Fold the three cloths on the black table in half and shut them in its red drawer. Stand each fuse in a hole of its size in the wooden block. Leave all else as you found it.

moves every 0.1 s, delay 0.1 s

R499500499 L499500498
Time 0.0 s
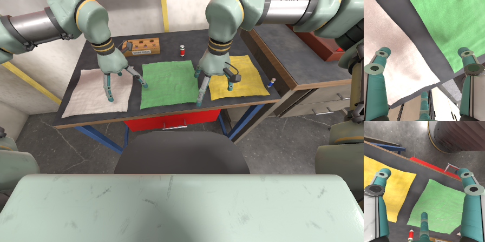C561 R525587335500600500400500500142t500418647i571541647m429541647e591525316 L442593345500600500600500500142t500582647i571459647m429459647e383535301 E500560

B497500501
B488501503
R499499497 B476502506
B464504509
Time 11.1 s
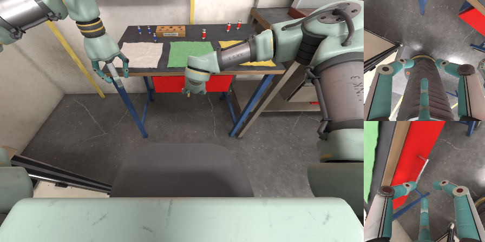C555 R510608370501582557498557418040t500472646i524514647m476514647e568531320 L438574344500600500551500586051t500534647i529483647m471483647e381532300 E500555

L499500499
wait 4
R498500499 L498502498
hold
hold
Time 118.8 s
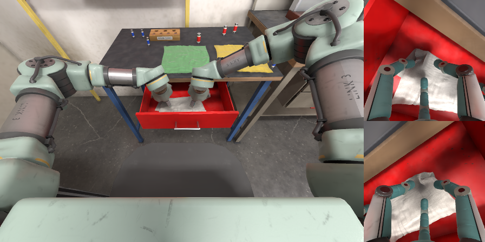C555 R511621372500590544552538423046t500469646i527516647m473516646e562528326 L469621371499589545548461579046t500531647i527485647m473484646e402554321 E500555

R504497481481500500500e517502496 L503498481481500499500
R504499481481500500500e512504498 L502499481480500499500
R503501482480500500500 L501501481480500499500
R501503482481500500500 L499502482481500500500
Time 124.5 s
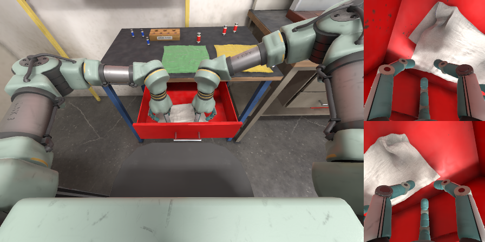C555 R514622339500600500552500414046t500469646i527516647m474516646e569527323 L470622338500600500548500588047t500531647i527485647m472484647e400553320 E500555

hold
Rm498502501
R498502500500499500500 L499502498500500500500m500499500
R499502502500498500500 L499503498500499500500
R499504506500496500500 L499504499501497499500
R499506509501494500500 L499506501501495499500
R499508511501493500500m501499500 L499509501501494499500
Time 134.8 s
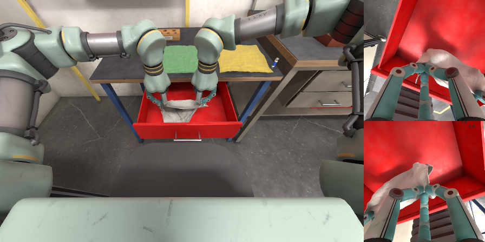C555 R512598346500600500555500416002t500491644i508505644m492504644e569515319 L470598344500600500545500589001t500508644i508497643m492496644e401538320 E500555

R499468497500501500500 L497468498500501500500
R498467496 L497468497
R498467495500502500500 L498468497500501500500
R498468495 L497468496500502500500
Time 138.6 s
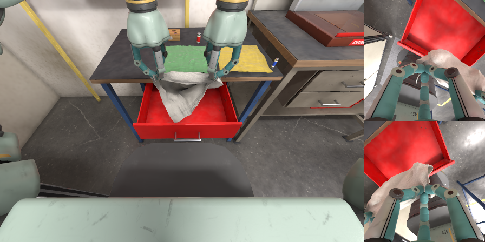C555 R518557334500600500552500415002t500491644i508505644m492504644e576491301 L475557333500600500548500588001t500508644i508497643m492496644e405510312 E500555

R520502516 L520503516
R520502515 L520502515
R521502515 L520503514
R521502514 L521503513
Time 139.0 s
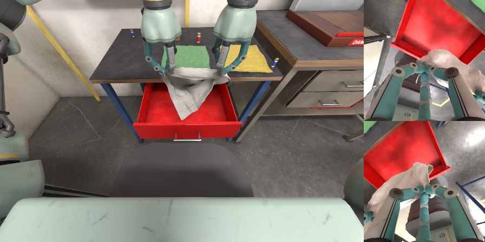C555 R524557340500600500552500414002t500491644i508505644m492504644e579493301 L481557339500600500548500588001t500508644i508497643m492496644e412510315 E500555

R522503513 L522504513
R524505513 L523505513
R526507513 L525507513
R527509513 L527509512
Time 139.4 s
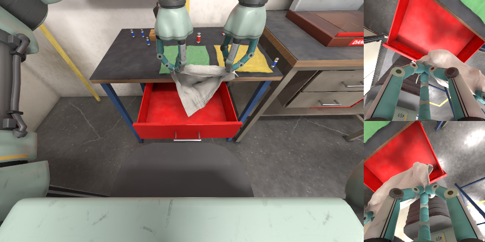C555 R532558345500600500552500414002t500491644i508505644m492504644e583495301 L489558344500600500548500588001t500508644i508497643m492496644e420510317 E500555

R527511513 L527511512
R526512512 L526513511
R524513511501500500500 L523514510
R521514509 L520515508
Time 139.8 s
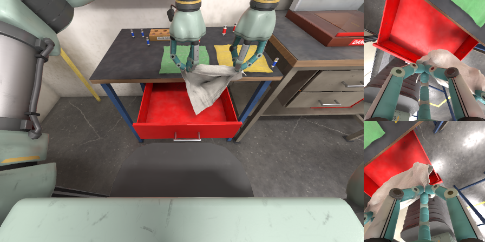C555 R540561349500600500552500414002t500491644i508505644m492504644e587498300 L497561348500600500548500588001t500508644i508497643m492496644e430512319 E500555

R515515506501501500500 L515515506500501499500
R509515503500502500500 L509515504500502499500
R501515499500504500500 L502516502500504499500
R495514497500507500500e509509500 L497516501500507500500
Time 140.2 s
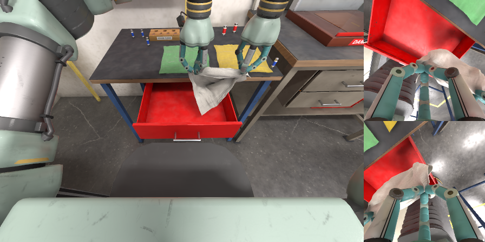C555 R546565352500600500551501414002t500491644i508505644m492504644e590501300 L503565351500600500549500587001t500508644i508497643m492496644e436515321 E500555

R489515494500509500500 L492517501501509500500
R485516491500510500500 L488518501501510500500
R480517488500510500500 L485520502500510500500
R477517487500510500500 L483521502500510500500
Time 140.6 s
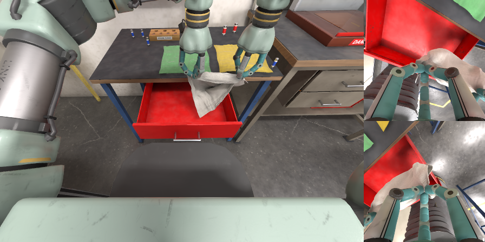C555 R544571351499600500544500410002t500491644i508505644m492504644e590502301 L502571352500600500556500583001t500508644i508497643m492496644e434518322 E500555

R475517485500510500500 L482521502500510500500
R474517485500510500500 L481521501500510500500
R473517484500510500500 L482520501500510500500e499516505
R474516485500510500500 L482520501500510500500e500515505
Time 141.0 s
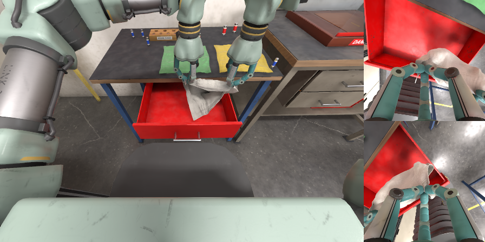C555 R537576346500600500533500406002t500491644i508504644m492504644e588504304 L497577353500600500565500576001t500508644i508497643m492496644e429521323 E500555

R475515485500510500500 L484520501500510500500
R476513486500511500500 L485519501500511500500
R477512485500511500500 L487519500500511500500
R478512485500511500500 L488518500500511500500
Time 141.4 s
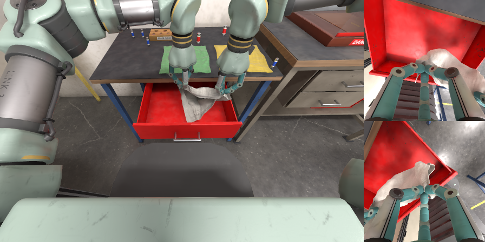C555 R530581342500600500522500403002t500491644i508504644m492504644e585505307 L492583354500600500573500568001t500508644i508497643m492496644e424526324 E500555

R478512485500512500500 L488517499500511500500
R478511485500512501500 L488517500500512499500
R477510485500512501500 L488517499500512499500
R477510485500512500500 L488517499500512500500
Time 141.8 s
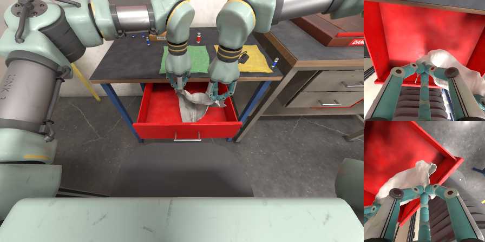C555 R523585337500600500510500400002t500491644i508504644m492504644e581506310 L489589354500600500581500559001t500508644i508497643m492496644e421529324 E500555

R477510485500511500500 L489516499500512500500
R477509485500511500500 L489516498500512500500
R477509485500512500500 L489517498500512500500
R477509485500512500500 L488517498500511500500
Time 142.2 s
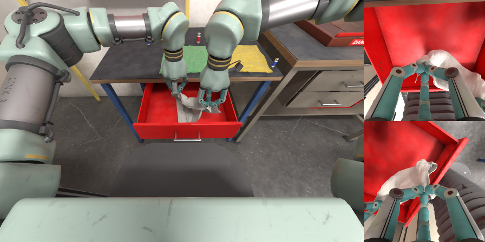C555 R516588332500600500497500400002t500491644i508504644m492504644e576507313 L485594354500600500588500547001t500508644i508497643m492496644e418532324 E500555

R477510484500512500500 L488518498500511500500
R477510485500512500500e493504505 L488518498501512500500
R477510485500512500500 L487519498501512500500
R477510486500511500500 L486520498500512500500
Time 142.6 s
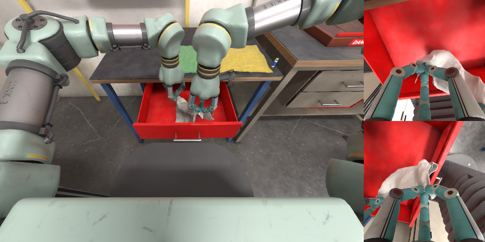C555 R509590328500600500483500401002t500491644i508504644m492504644e571508315 L482599354500600500593500535001t500508644i508497643m492496644e415534324 E500555

R477511486500512500500 L486521497500512500500
R477511487500512501500 L486522497500512500500
R479510488500511501500 L486522496500511499500
R480509489500510500500 L486521495500510499500
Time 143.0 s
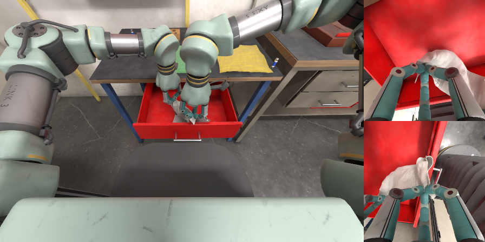C555 R502594323500600500471500404002t500491644i508504644m492504644e564509318 L478605353500600500597500523001t500508644i508497643m492496644e411538324 E500555

R483508491500508500500 L488518496500508500500
R487506493500507500500 L490514497500507500500
R492504495 L494509497
hold
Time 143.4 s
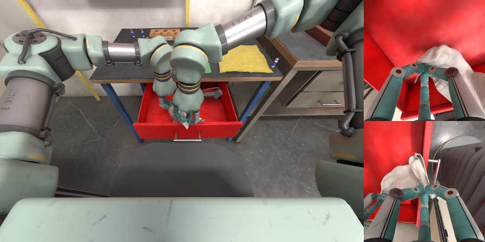C555 R497596320500600500461500408002t500491644i508504644m492504644e558510320 L474611352500600500599500513001t500508644i508497643m492496644e408541323 E500555

hold
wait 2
Rt500507496i489494493m511494493
Rt500495500i501501499m498501499
Rt500481502i515509502m484509502
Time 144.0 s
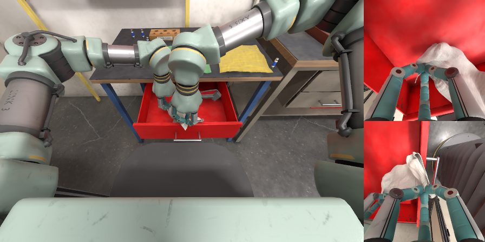C555 R496597320499600500460500409003t500491644i508504644m492504644e558510320 L474612352500600500599500511001t500508644i508497643m492496644e407542323 E500555

Rt500477502i520512503m480512503
Ri519511503m481512503
Ri510506501m490507501
hold
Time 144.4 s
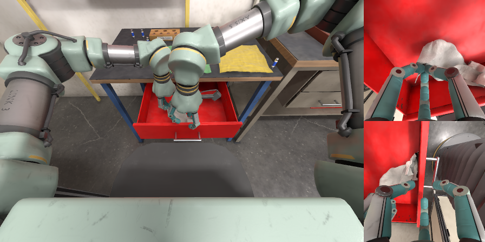C555 R496597320499600500460500409046t500468646i526515647m474515646e558510320 L474612352500600500599500511001t500508644i508497643m492496644e407542323 E500555

hold
hold
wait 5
R500498500 L499499499
R502494500 L498496500
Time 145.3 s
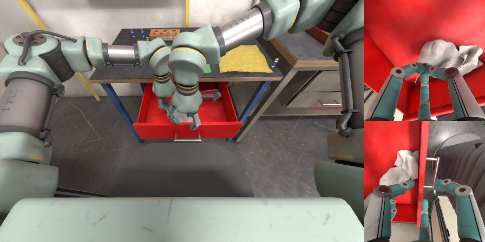C555 R496596320499600500460500409050t500467646i528516646m471517646e558510320 L474612352500600500599500511001t500508644i508497643m492496644e407542323 E500555

R507488501 L498491500
R511482501 L498485500500499500500
R516479502500498502500 L498478499500496500500
R521477503500496505500 L499472498500492500500
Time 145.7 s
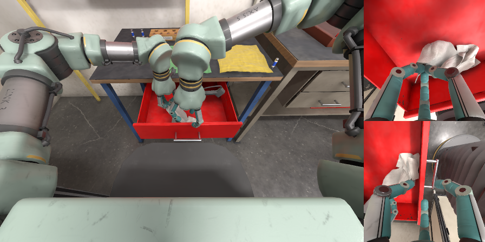C555 R499592320499600500460500409050t500467646i528516646m471517646e560509318 L474609352500600500599500511001t500508644i508497643m492496644e407540322 E500555

R525477505500494508500 L499466498500489500500
R528479507501494509500 L500463497500487500500
R529480508501493510500 L499460497500487500500
R529482509501493510500 L499459496500486500500
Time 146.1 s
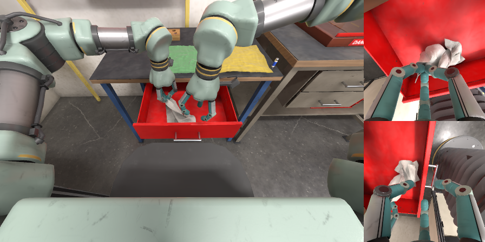C555 R507585322491600500465497406050t500467646i528516646m471517646e573507314 L474598352500600500597500523001t500508644i508497643m492496644e407534321 E500555

R528484509501493510500 L499457496500486500500
R527486509501493510500 L499457496500486500500
R526488509501493510500 L500457495501486500500
R523489510502494511500 L500458495502487500500
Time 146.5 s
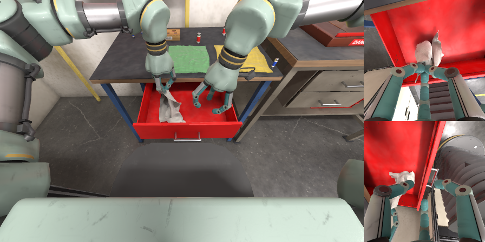C555 R516580326479598500473494404050t500467646i528516646m471517646e589509308 L474585351500600500593500538001t500508644i508497643m492496644e407526319 E500555

R521491509502494512500 L500459494503487499500
R519492509502495513500 L500460494504487499500
R519493509502495513500 L500460493505486499500
R518493509503495514500 L501460493506486499500
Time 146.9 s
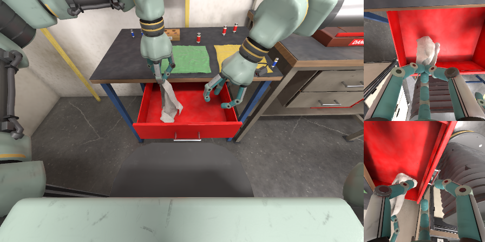C555 R522576329466594500480492402050t500467646i528516646m471517646e601515302 L474571349501600503586498551001t500508644i508497643m492496644e407518317 E500555

R517494509503495514500 L501460492506487499500
R515494508503495515500 L501460492506487499500
R514495508503495514500 L501460491506487499500
R513496508503495514500e527524476 L501461491505487499500
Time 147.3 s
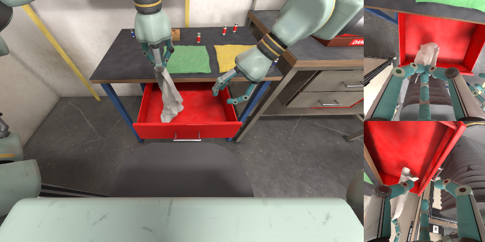C555 R527574332452588500487493401050t500467646i528516646m471517646e611522296 L475558348501599510578493563001t500508644i508497643m492496644e406510313 E500555

R511498507503495514500 L502461492506487499500
R510499507503495515500 L502460492506487498500
R508501506503495516500 L502460493507487498500e521477491
R507501505503496517500 L501460493507488498500
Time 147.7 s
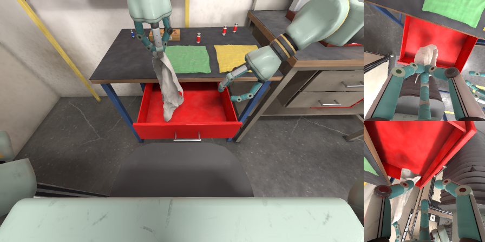C555 R531573335438579499494494400050t500467646i528516646m471517646e617528291 L476545346500599517568488573001t500508644i508497643m492496644e408502309 E500555

R506502505503497517500 L501461493508489497500
R506503504504497518500 L502460493509489497500
R505504504504497518500 L502461493509490497500
R504504503503498517500 L501464493509491498500
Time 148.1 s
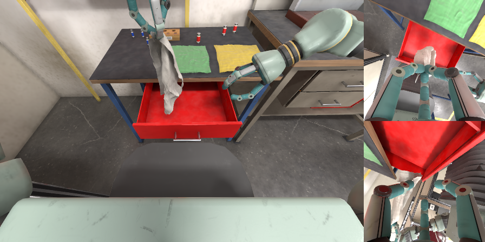C555 R533573337424565498499496400050t500467646i528516646m471517646e621536287 L477532344500597526557479579001t500508644i508497643m492496644e409495304 E500555

R502504502503498514500 L501469494507492498500
R501504501502499511500 L500476496506493498500
R499503501502499508500 L500483497504495498500
R499502500
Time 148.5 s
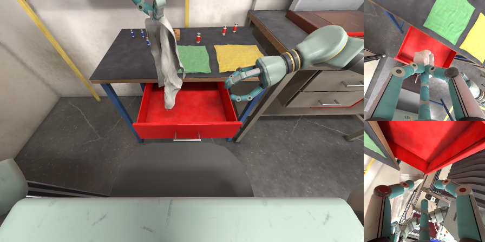C555 R534574338415553498502499400050t500467646i528516646m471517646e624543284 L477522343499594533550472582001t500508644i508497643m492496644e410489299 E500555

hold
hold
hold
hold
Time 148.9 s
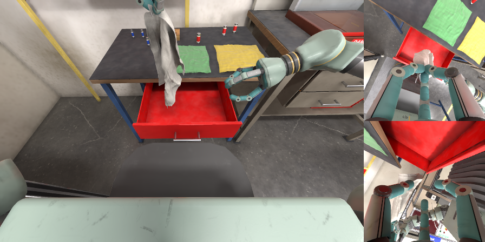C555 R534574338414550498502500400050t500467646i528516646m471517646e624544283 L478520343499594534548470582001t500508644i508497643m491496644e411488298 E500555

hold
R497501499
R497501498
hold
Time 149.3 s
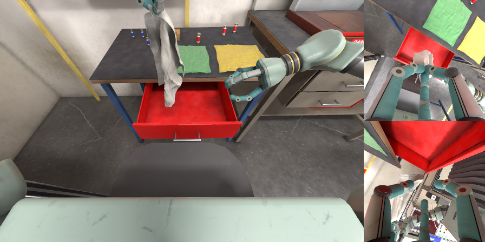C555 R534574338414550498502500400050t500467646i528516646m471517646e624544283 L478520343500594534548470582001t500508644i508497643m491496644e411488298 E500555

hold
hold
hold
hold
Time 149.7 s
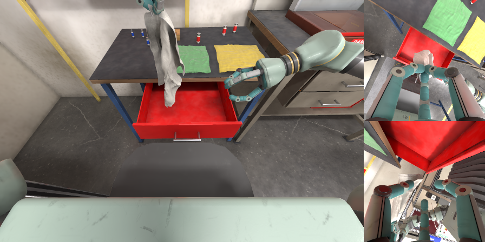C555 R534574338414550498502500400050t500467646i528516646m471517646e624544283 L478520343499594534548470582001t500508644i508497643m491496644e411488298 E500555

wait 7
L498501499500497500500
L498501499499495499500
R498500499500500501500 L498500499499491498500
L498500500498487497500
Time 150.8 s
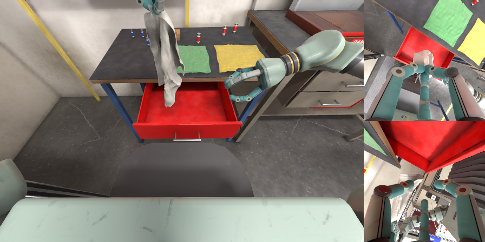C555 R534574338414550498502500400050t500467646i528516646m471517646e624544283 L478520343499594534545470584001t500508644i508497643m491496644e411488298 E500555

L498500500498484496500
R498501499500500501500 L498500501497481495500
L498500501497480495500
R497501499500500501500 L498501501497480495500
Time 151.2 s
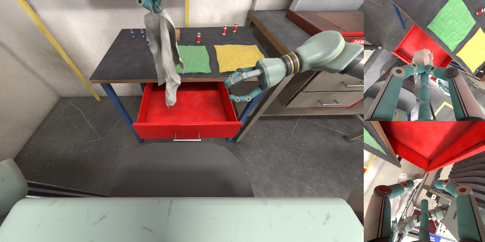C555 R534574338413549498502500400050t500467646i528516646m471517646e625545283 L477520343497595531529471591001t500508644i508498643m491496644e413487299 E500555

R497500499500500502500 L499501501497480495500
R497500499 L499501501497480495500
R497500499 L498500501497480495500
R497500499500500501500 L498500501497480495500
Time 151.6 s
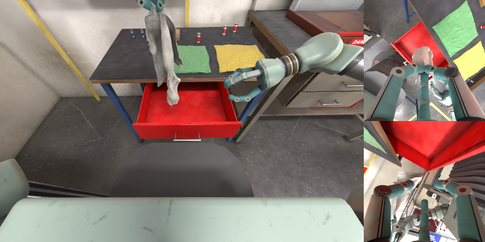C555 R533574338412547498502500400050t500467646i528516646m471517646e625545283 L477520344496596527506473596001t500508644i508498643m491496644e415487299 E500555

R497500499500500501500 L498500501497480495500
R497500499500500502500 L498501501497480495500
R497500500 L498501501497480495500
R497500500 L498501501497480495500
